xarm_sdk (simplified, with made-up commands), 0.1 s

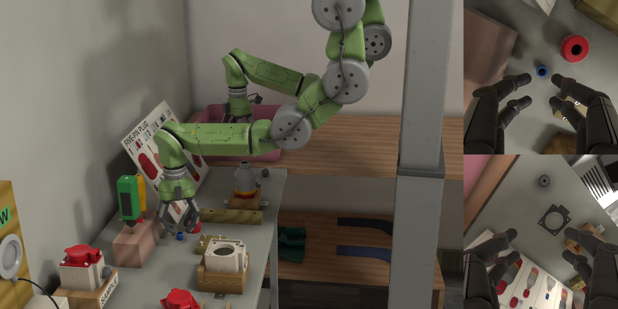R 432 -179 929, 0 1 -100, -77 63 1, 63, tips 19 -39 147, 18 40 146, -18 39 147, -18 -40 147. L 487 229 830, 0 0 -100, -86 -52 0, 26, tips 18 21 146, 18 -21 146, -18 -20 146, -18 21 146. Base. Camera -68 1493 1582, 28 -89 -37, -96 -28 -4
right.set_servo_cartesian([431.5, -179.1, 928.8, 179.7, 0.3, -129.3])
right.set_gripper_position(424)
right.move_thumb(18.8, -39.3, 146.7)
right.move_index(18.4, 39.5, 146.5)
right.move_middle(-18.4, 39.4, 146.7)
right.move_ring(-18.4, -39.6, 146.7)
left.set_servo_cartesian([486.7, 229.0, 829.8, 179.9, -0.1, -58.9])
left.set_gripper_position(175)
left.move_thumb(18.4, 21.4, 146.3)
left.move_index(18.4, -20.6, 146.0)
left.move_middle(-18.4, -20.3, 146.0)
left.move_ring(-18.4, 20.7, 145.9)
base.move(0.0, 0.0, 0.0)

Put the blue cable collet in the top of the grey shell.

right.set_servo_cartesian([442.6, -227.7, 919.3, 180.2, 0.1, -129.3])
right.set_gripper_position(422)
right.move_index(18.4, 39.4, 146.5)
right.move_middle(-18.4, 39.7, 146.3)
right.move_ring(-18.4, -39.6, 146.6)
left.set_servo_cartesian([486.6, 229.0, 830.0, 179.9, -0.1, -58.8])
left.set_gripper_position(184)
left.move_thumb(18.4, 21.2, 145.9)
left.move_index(18.4, -21.8, 146.2)
left.move_middle(-18.4, -21.6, 146.3)
left.move_ring(-18.4, 21.9, 146.1)
base.move(-0.1, -0.1, 0.0)
